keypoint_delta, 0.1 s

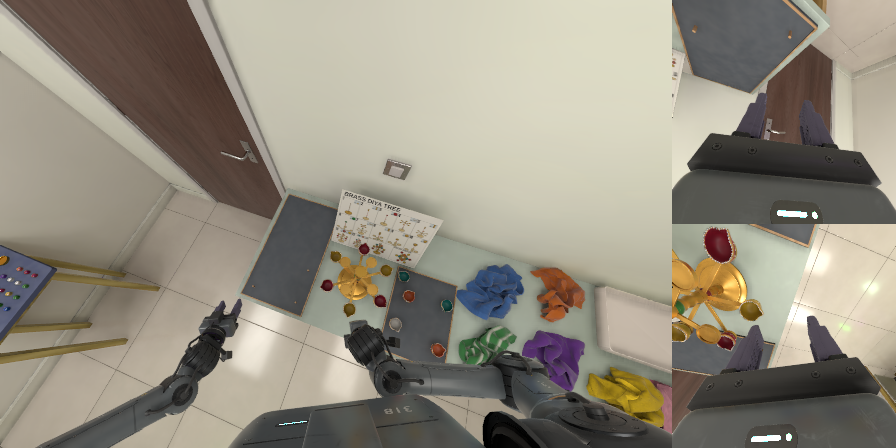R 70 802 -74, 0 100 0, 14 0 -99, 63. L -370 839 20, -6 74 67, -100 0 -10, 47. Base. Head -6 69. Camera 1079, 0 93 36, 100 0 0

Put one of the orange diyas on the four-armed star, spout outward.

R539513498497501500502501501 L500500500500500500500500500 B500500500 E501500
